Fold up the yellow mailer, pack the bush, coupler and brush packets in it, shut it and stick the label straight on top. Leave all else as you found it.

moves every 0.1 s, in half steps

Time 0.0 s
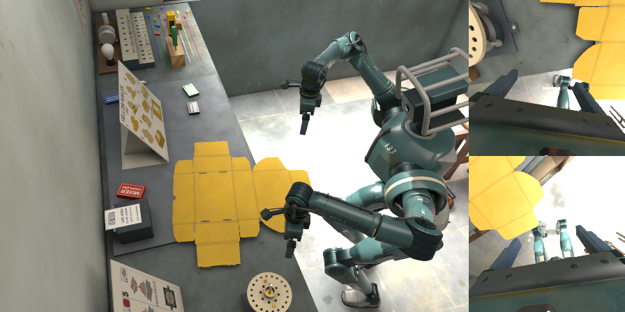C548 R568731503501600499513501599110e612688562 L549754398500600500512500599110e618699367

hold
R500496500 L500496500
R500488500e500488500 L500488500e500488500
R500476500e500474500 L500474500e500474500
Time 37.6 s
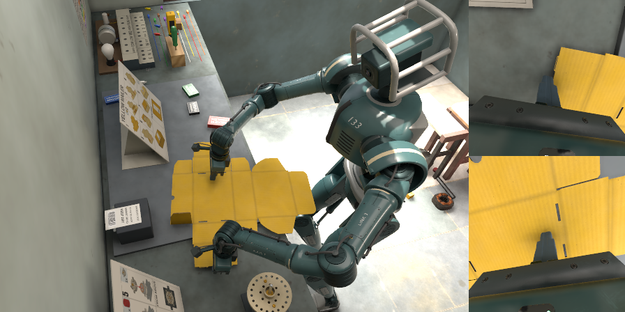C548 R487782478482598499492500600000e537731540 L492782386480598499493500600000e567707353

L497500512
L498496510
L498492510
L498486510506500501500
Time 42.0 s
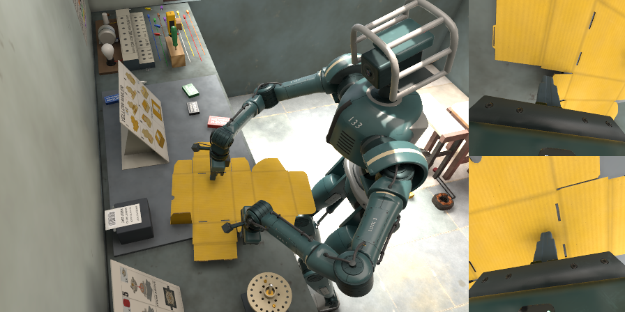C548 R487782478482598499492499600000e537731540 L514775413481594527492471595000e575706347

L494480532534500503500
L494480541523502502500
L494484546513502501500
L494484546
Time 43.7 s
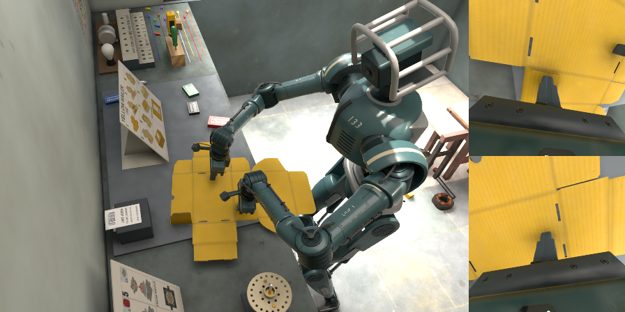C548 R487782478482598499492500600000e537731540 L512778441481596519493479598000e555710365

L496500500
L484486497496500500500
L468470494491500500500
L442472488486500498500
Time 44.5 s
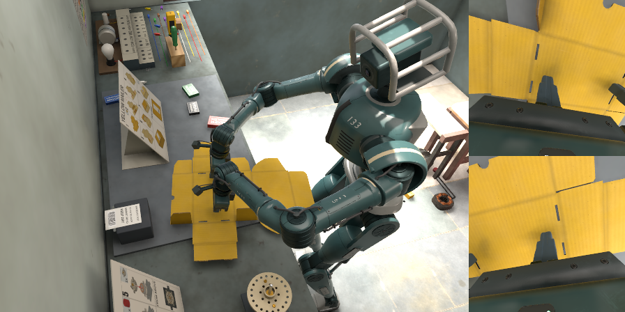C548 R486778478479598499492500600000e537730541 L489775437483599503492496600000e547705377

R456430537499500513500 L474534494488500501500
R438448553499500513500 L493540497
R426468563499502513500 L498538499
R421478569498502514500e499476530 L500524500
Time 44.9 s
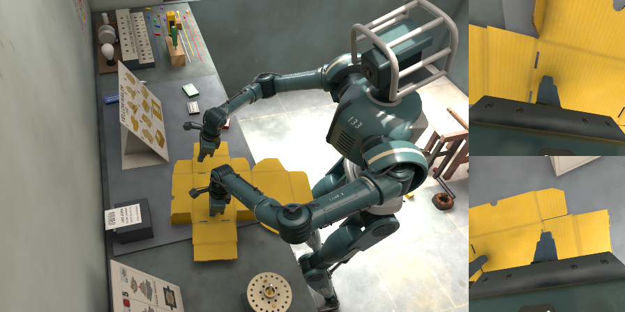C548 R473767490470595498493500600000e536725547 L488780436482598499492500600000e545708382

R418480567498500514500e499476526
R418492567499500513500e500484520
R425502562499500513500
R450524541500500509500
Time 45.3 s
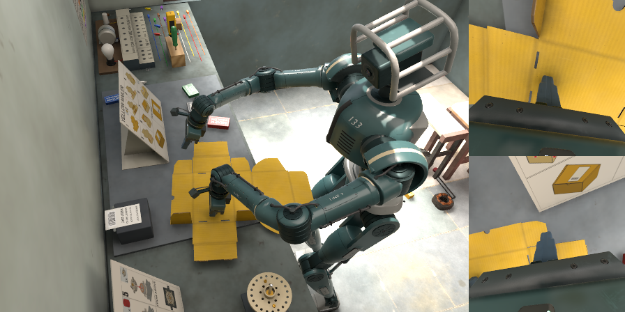C548 R457766504461592496493501600000e536721552 L488780436483598499492500600000e545708382

R476540518
R495534502
hold
hold
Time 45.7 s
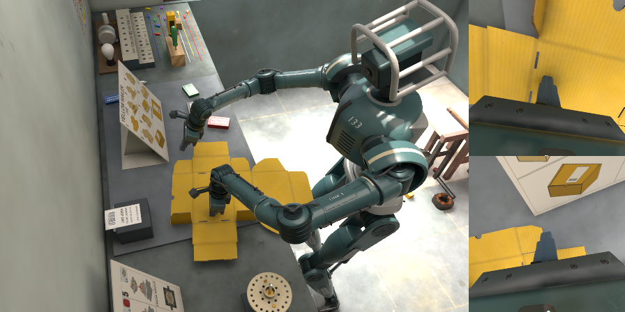C548 R456771505461592497492500600000e537723551 L488780436483598499492500600000e545708382

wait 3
R496504498
R495506497
hold
hold
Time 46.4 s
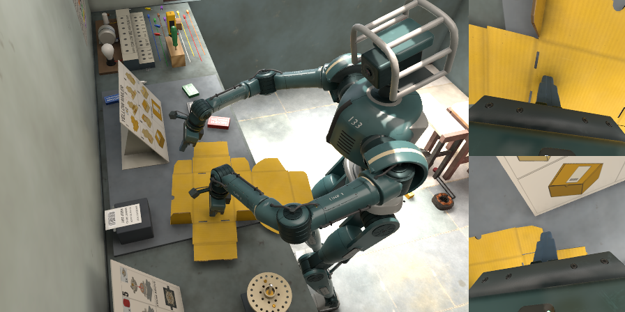C548 R456771504461592497492500600000e537723551 L488780436483598499492500600000e545708382

R497502501
hold
R497506501
R495532502
R493558506501500498500
R495558502
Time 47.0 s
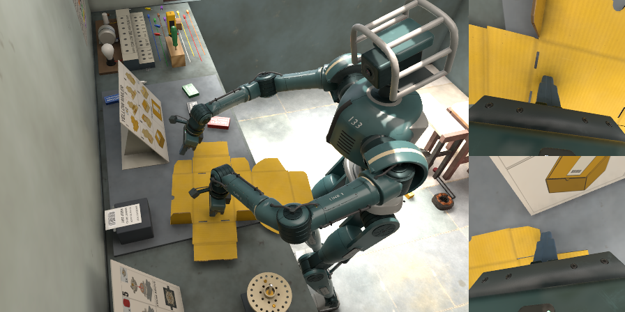C548 R455779505461592497493500600000e537726550 L488780436483598499492500600000e545708382

R496538498
R497524496
R497516496
R499510493
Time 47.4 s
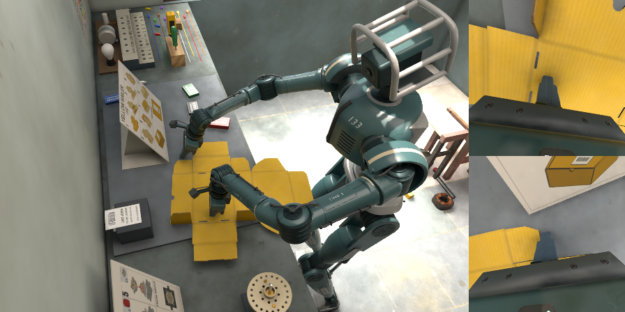C548 R455783505461592497492500600000e538728548 L488780436483598499492500600000e545708382

R498506490
R500506487
R500506487
R498502490
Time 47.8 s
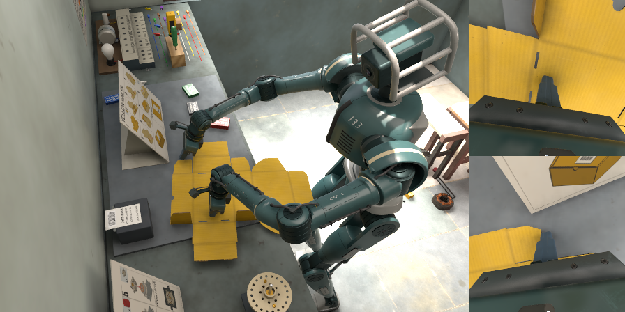C548 R455783503461592498493499600000e537728547 L488780436483598499492500600000e545708382

R499498493
R499492493492500498500
R498486490485500499500
R498482490478498499500
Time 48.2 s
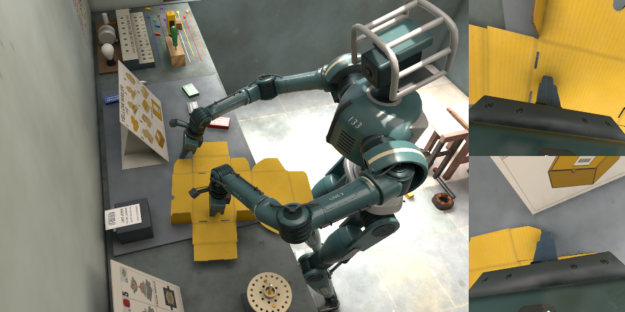C548 R455781503461592492493505600000e538728548 L488780436483598499492500600000e545708382

R499480488472498498500
R501482485467498495500
R500480482462500496500e511504523
R501480474462500496500
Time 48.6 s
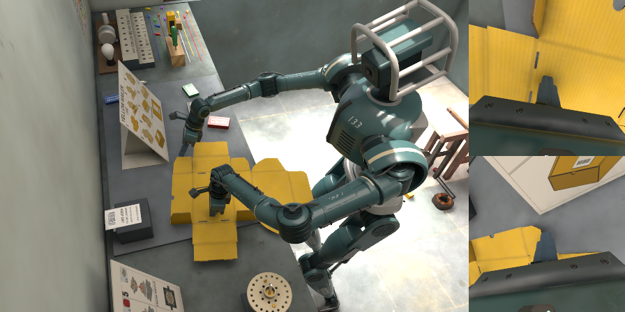C548 R455776502463588471493528596000e540729553 L488780436483598499492500600000e545708382

R503480466466498497500
R502484457475498497500
R503486451486498498500
R501486452
